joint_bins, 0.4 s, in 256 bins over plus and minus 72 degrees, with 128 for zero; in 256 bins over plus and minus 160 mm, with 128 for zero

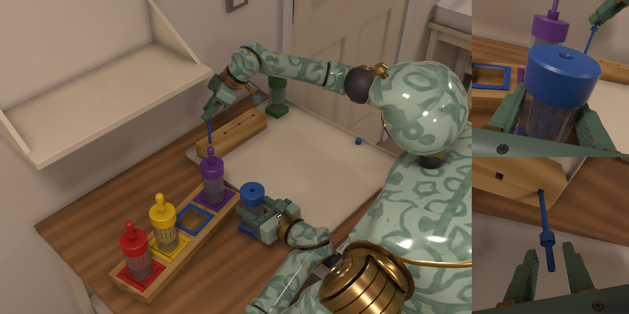R joints 91 23 -67 59 -129 78 157, 740 -147 164, 49 32 -81, -54 84 0, 30. L joints 45 21 -82 121 -12 -99 -73, 481 4 84, 97 -18 -14, -18 -98 1, 54. Torso joints 264. Base. Camera -66 707 1017, 48 -58 -66, -79 -61 -4

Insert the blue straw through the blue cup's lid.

128 128 128 128 128 128 128 0 128 128 128 128 128 128 128 102 128 128 128 128
